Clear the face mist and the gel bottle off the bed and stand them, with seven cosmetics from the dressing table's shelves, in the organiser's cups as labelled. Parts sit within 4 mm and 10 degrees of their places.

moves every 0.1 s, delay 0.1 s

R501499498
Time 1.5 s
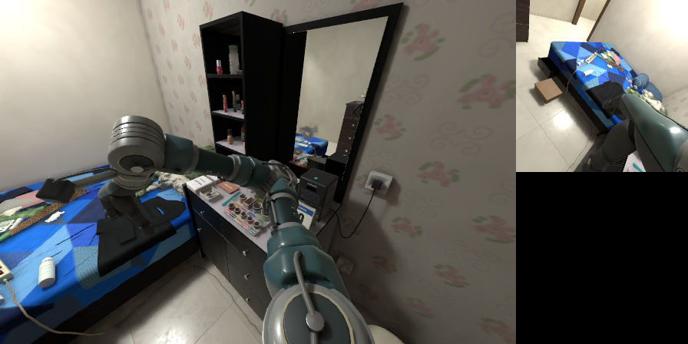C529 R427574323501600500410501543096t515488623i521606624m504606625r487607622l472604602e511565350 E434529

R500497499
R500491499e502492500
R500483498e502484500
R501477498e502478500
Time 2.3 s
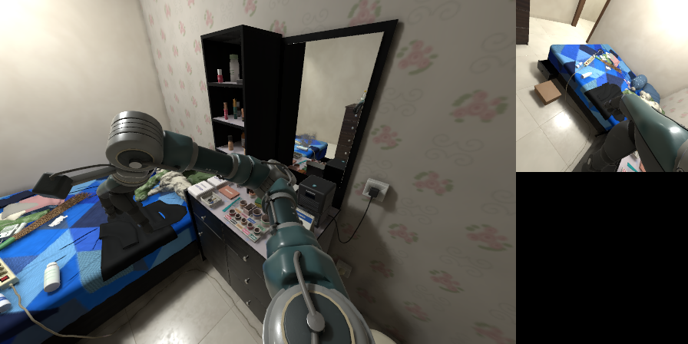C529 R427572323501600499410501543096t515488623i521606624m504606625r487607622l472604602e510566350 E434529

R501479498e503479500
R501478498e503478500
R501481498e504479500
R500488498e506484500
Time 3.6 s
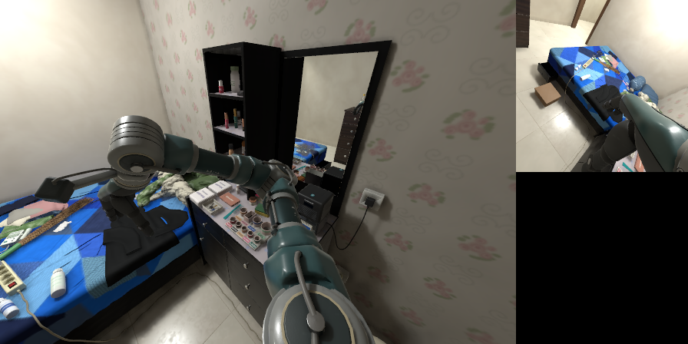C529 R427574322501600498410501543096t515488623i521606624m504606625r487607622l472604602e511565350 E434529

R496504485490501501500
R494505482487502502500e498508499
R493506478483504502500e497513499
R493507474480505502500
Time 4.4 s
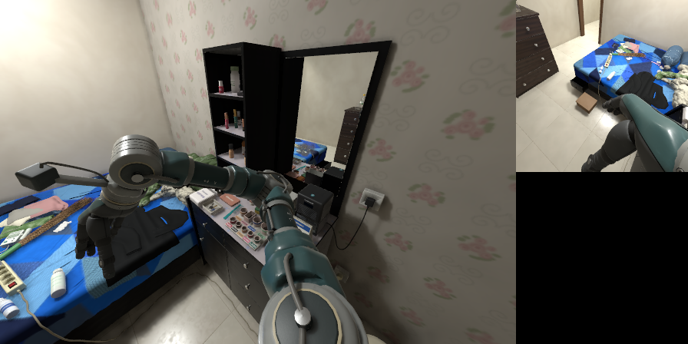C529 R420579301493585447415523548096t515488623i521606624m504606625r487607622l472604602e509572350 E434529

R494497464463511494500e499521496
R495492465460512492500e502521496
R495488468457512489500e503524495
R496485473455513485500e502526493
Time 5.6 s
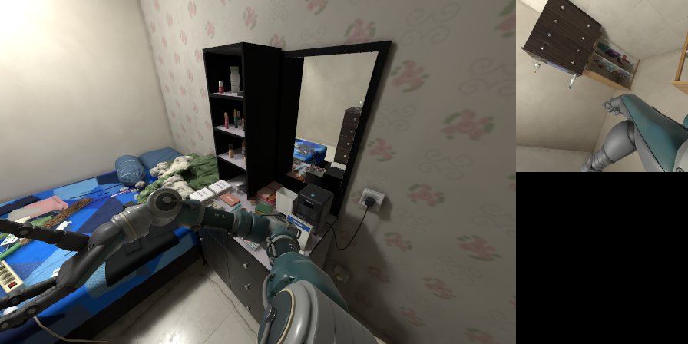C529 R409557287438438452486569428096t515488623i521606624m504606625r487607622l472604602e514604339 E434529

R496501538440501467500e521522484
R498506541439499469500e523520484
R501512542439497471500e524517483
R503517541439496473500e524515483
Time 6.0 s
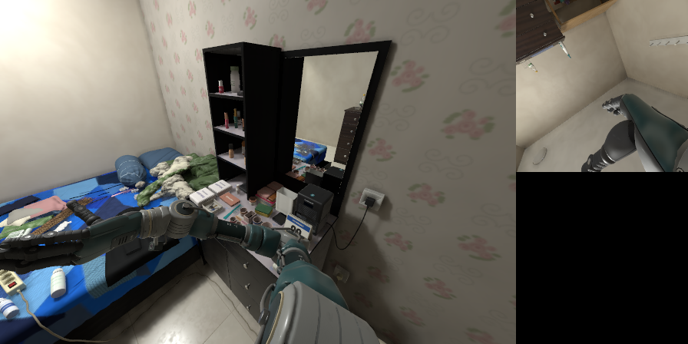C529 R407559307410458506500486401096t515488623i521606624m504606625r487607622l472604602e523613333 E434529

R505521540438495476500
R508525539439495479500
R511529537440496481500
R513531533441496484500
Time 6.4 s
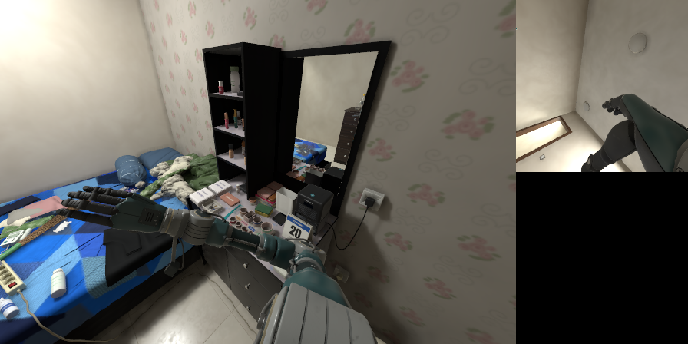C529 R409571326402505517488413452096t515488623i521606624m504606625r487607622l472604602e534618326 E434529

R514532529442497487500
R515533527444499488500
R517533523447500490500e523501486
R519533520450501492500e522499487
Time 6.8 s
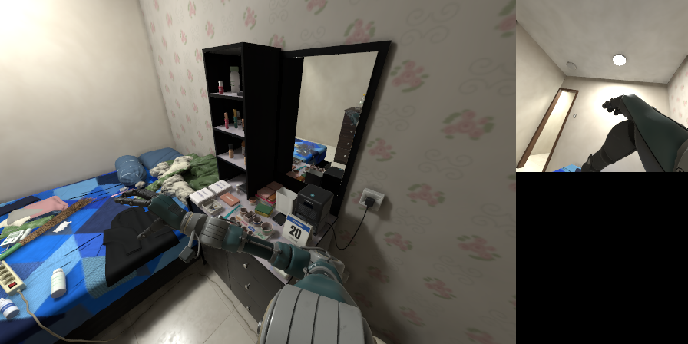C529 R416587338405531496470411534096t515488623i521606624m504606625r487607622l472604602e544620320 E434529

R520532518453503494500e521499487
R519530515456504495500e519497489
R519528512460505495500e518496490
R518526509464505495500e517496491
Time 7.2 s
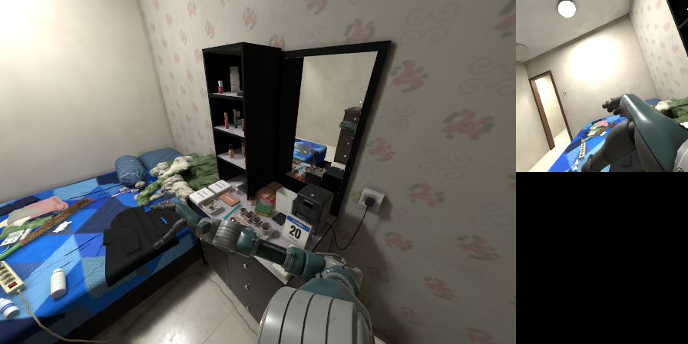C529 R424601345407529479467457584096t515488623i521606624m504606625r487607622l472604602e553620314 E434529

R517524506467505496500e515495492
R516521505471505497500e514494493
R515518504475505498500e512494494
R513516502479505498500e511495496
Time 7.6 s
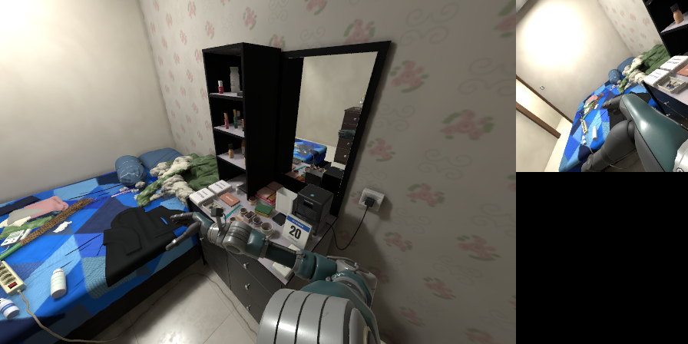C529 R432611348406521473473503596096t515488623i521606624m504606625r487607622l472604602e559618310 E434529

R510513501483504498500e508496497
R508509500488503498500e506496498
R506506500492503499500e505496499
R503504499495502499500e503497500
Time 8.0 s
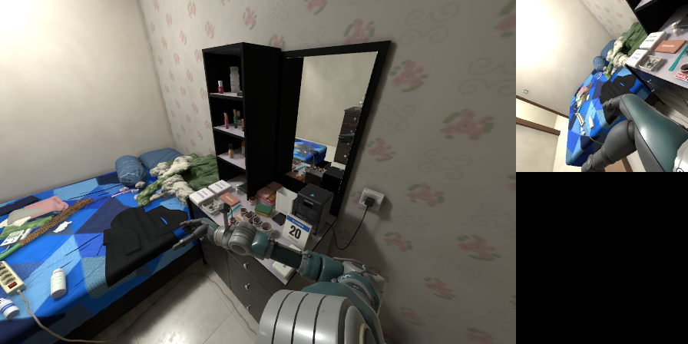C529 R436616349405517475480526594096t515488623i521606624m504606625r487607622l472604602e562617308 E434529

Re501498501
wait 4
R500499498
hold
hold
hold
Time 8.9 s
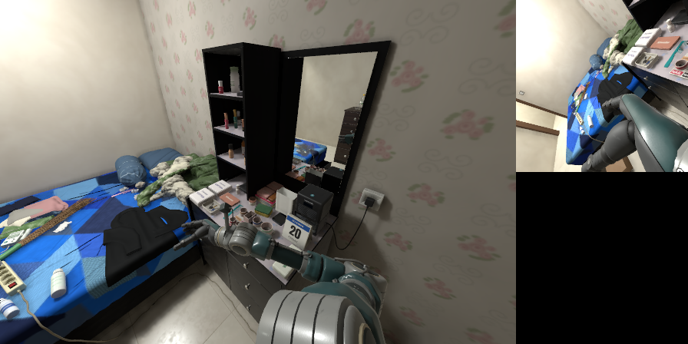C529 R437617349405517475481529594096t515488623i521606624m504606625r487607622l472604602e563617307 E434529

B501500499
B504502496
B509504491
B514506486
B518507481
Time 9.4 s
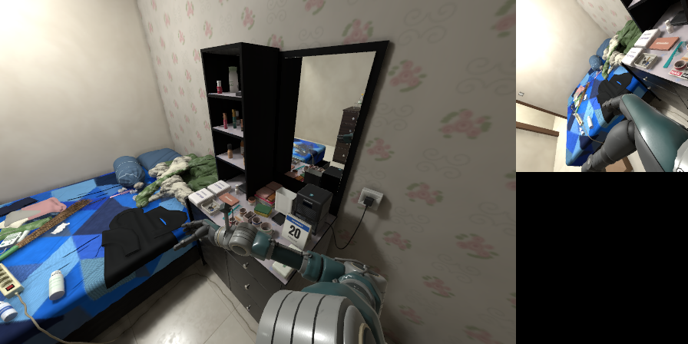C529 R437616349405517475481529594096t515488623i521606624m504606625r487607622l472604602e562617307 E434529

B522509476
B526511472
B531513468
B535514464
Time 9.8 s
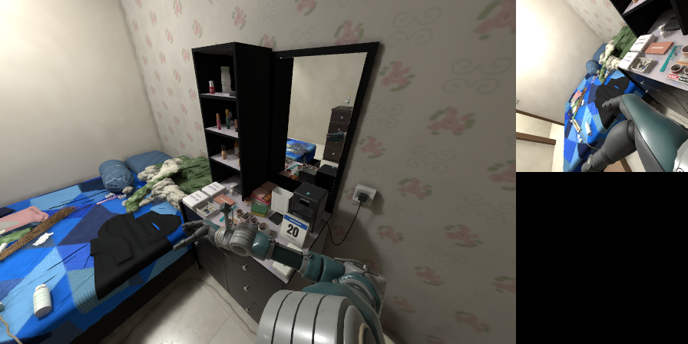C529 R437616349405517475481529594096t515488623i521606624m504606625r487607622l472604602e562617307 E434529

B539515459
B542516456
B546518452
B549519449
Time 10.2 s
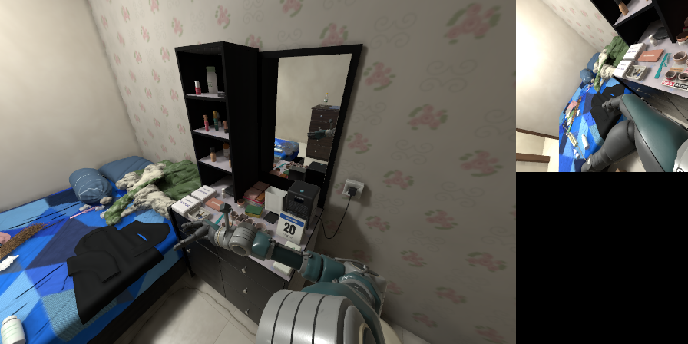C529 R437616349405517475481529594096t515488623i521606624m504606625r487607622l472604602e563617308 E434529

B552520445
B555521443
B558521440
B560522438
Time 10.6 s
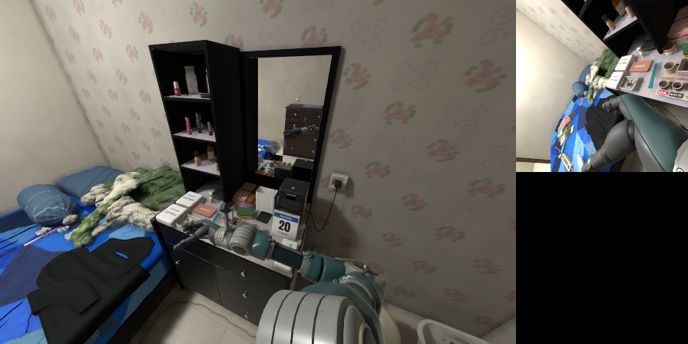C529 R437616349405517475481529594096t515488623i521606624m504606625r487607622l472604602e563617308 E434529

B562523435
B563524434
B565524432
B566524432
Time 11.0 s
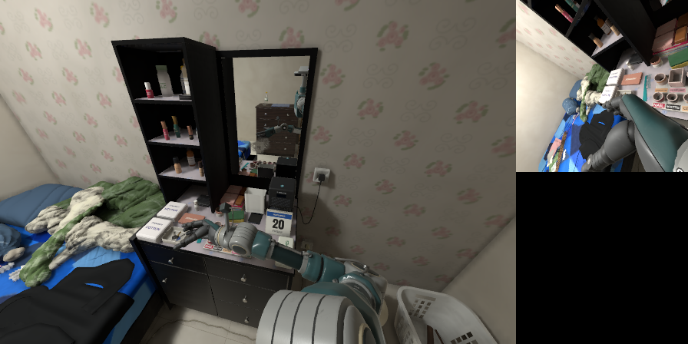C529 R437616349405517475481529594096t515488623i521606624m504606625r487607622l472604602e563617308 E434529

B567524431
B567524430
B567524430
B567524430
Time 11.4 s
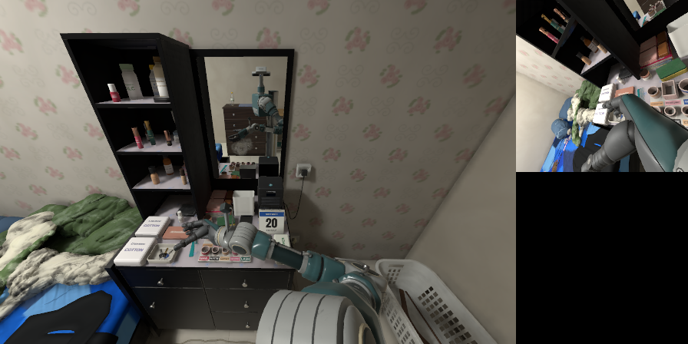C529 R437617349405517475481529594096t515488623i521606624m504606625r487607622l472604602e563617308 E434529

B567524431
B566524432
B564524433
B562523435
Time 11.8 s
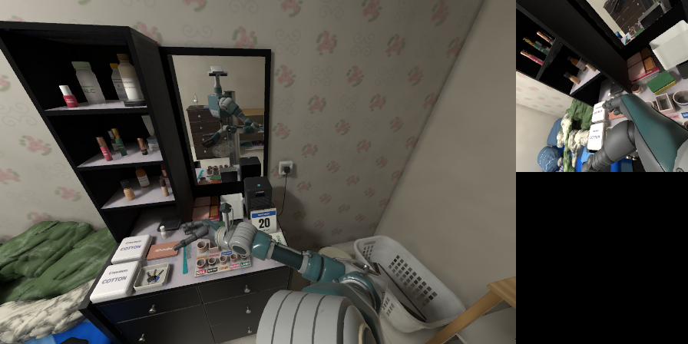C529 R437617350405517475481529594096t515488623i521606624m504606625r487607622l472604602e563617308 E434529

B561523436
B559522439
B557521441
B554520444
